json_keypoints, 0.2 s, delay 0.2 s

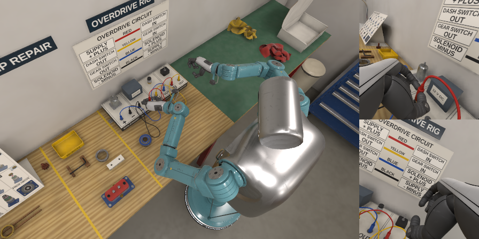R 566 -128 247, 48 29 -83, 88 -7 48, 13, tips 17 27 107, 18 66 108, 6 44 74. L 623 118 147, 81 -27 -53, -33 -94 -2, 2, tips 18 -34 106, 18 -58 108, 7 -45 63. Base. Camera 75 499 1141, 30 -37 -88, -68 -73 8
{"right": {"points": [509.0, -162.7, 346.5, 551.8, -126.8, 238.9, 580.9, -129.3, 254.8], "thumb": [17.5, 26.9, 106.5], "index": [17.5, 66.5, 107.8], "middle": [6.2, 43.7, 74.3]}, "left": {"points": [526.1, 150.2, 210.6, 619.2, 107.6, 147.1, 626.6, 128.7, 147.6], "thumb": [18.1, -34.1, 106.5], "index": [18.4, -57.7, 107.5], "middle": [6.7, -45.1, 62.8]}, "base": [0.0, 0.0, 0.000]}

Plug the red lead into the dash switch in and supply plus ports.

{"right": {"points": [499.8, -150.7, 366.6, 532.8, -131.7, 251.6, 562.1, -124.7, 265.9], "thumb": [17.6, 26.8, 106.5], "index": [17.5, 66.5, 107.7], "middle": [6.1, 43.1, 73.9]}, "left": {"points": [542.0, 136.0, 210.8, 636.6, 99.2, 146.0, 642.3, 118.4, 146.6], "thumb": [19.0, -41.1, 103.4], "index": [19.5, -51.6, 104.3], "middle": [6.7, -45.2, 62.7]}, "base": [0.0, -0.2, 0.000]}
